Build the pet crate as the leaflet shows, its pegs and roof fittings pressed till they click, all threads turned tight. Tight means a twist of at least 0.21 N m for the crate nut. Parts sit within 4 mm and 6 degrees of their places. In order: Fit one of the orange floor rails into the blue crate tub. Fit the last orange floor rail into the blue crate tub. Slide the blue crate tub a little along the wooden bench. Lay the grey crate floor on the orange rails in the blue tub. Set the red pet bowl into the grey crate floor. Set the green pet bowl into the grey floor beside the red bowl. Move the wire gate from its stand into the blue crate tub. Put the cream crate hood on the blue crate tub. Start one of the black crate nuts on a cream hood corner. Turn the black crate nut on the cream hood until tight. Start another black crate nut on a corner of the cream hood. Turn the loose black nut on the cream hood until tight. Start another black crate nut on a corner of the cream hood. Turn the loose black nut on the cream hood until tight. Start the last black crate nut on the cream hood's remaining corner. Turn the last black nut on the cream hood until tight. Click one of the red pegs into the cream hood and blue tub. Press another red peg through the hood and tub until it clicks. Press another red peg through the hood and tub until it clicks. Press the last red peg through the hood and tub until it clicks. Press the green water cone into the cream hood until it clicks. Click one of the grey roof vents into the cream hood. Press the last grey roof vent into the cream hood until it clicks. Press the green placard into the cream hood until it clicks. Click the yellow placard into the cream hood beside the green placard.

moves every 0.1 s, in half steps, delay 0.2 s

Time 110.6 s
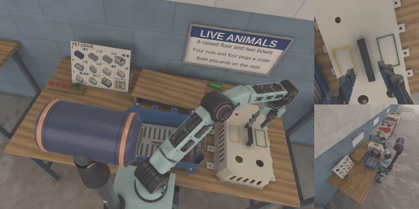C554 R645731395500600500598500483052e563651364

R500540500
R500558500
R498566498502502500500
R498564498
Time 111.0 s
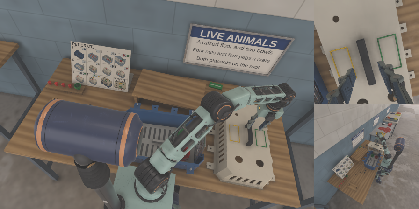C554 R645739395500600500598500483052e564653365

R500552500
R502540500
R500528500
R500512500
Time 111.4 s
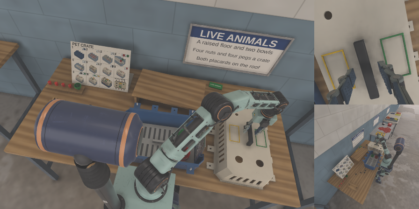C554 R645751394500600501598500482052e565655366

hold
R500500500
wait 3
R500500502
hold
hold
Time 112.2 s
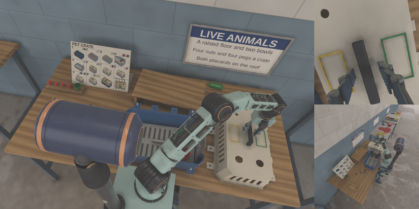C554 R645752394500600501598500482052e565656367

hold
R500500500500498500460
R500500500500498500460
R500500500500500500460
R500500500500502500460
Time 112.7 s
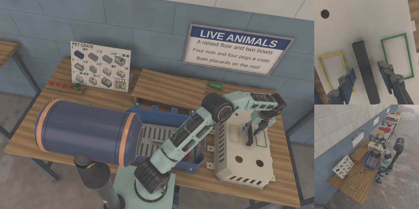C554 R645753395500600501598500483050e565656367

R500500500500500500467
hold
hold
hold
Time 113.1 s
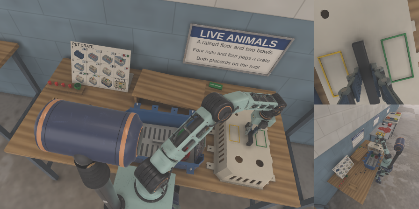C554 R645753395500600501598500482021e565656367

hold
hold
R500478500
R500452498
R501416496
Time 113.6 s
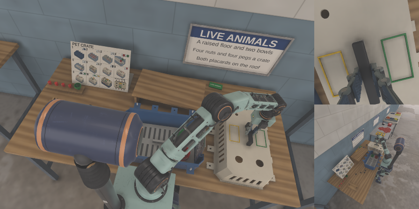C554 R645753395500600501598500482021e565656366

R502392491e484472489
R501386486
R499390482
R500392476
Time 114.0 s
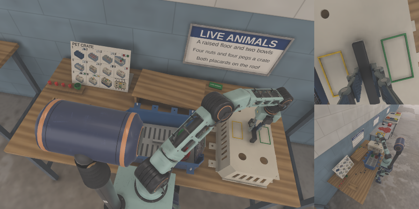C554 R645735394499600501598501482021e563650364

R500396476
R497396474
R495398472500504498500
R493402473500512498500
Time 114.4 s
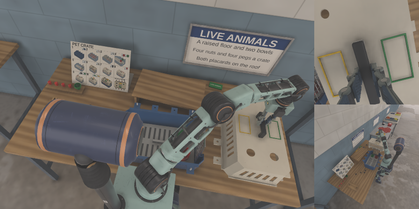C554 R645713389499600501598501483021e562646358

R491414475500518500500
R488424480500526500500
R486432480500532498500
R479436484500532498500
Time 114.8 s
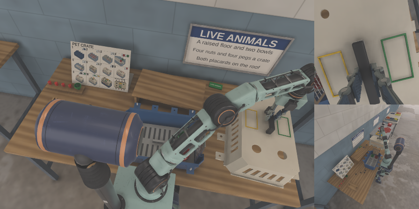C554 R643693383499600501596501472021e563644354

R471436485500532500500
R459446489500532500500
R452452493500532500500
R442460496500530500500
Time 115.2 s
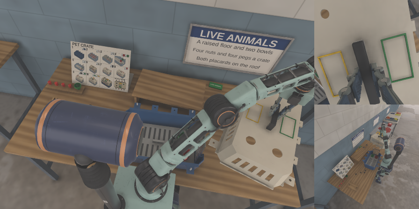C554 R638680380500600501584501446021e559639352

R438468497500530500500
R435476500500530502500
R433482502498532502500e436466497
R438492503498530502500e438470495
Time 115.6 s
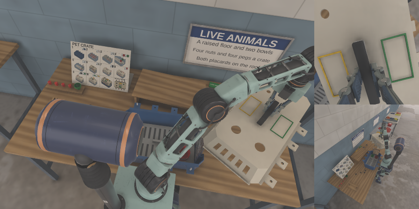C554 R626673379501600502567501426021e544629351

R442496505500528502500e445474486
R453498500500522502500
R469498500500512502500
R484498501498504502500
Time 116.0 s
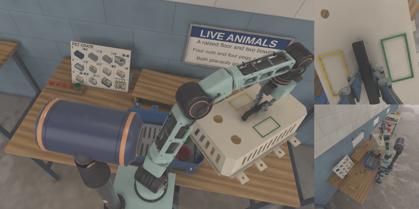C554 R613673380501600501547501412021e531623348

hold
hold
hold
R498494498500502500500
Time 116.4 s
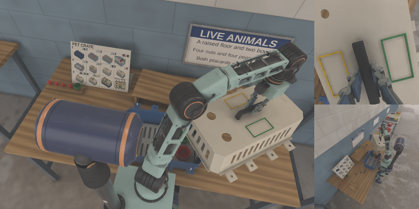C554 R610674380500600501544501410021e530622347

hold
B500501500
B500505500
B500509500
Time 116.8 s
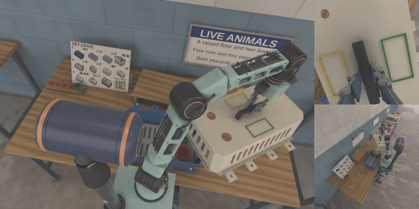C554 R610674380500600501543501410021e530622347

B500514500
B500518500
B500522499
B500526499
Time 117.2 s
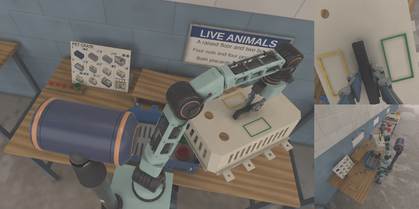C554 R605674381500600501543501410021e524622348

B500530500
B500532500
B500533500
B500535499
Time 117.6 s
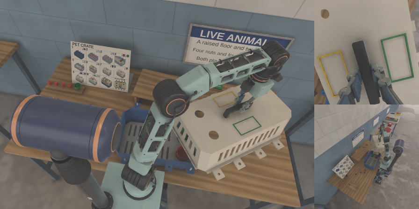C554 R593674383500600501543501410021e512622350

B500536499
B500536499
B500536500
B500535500
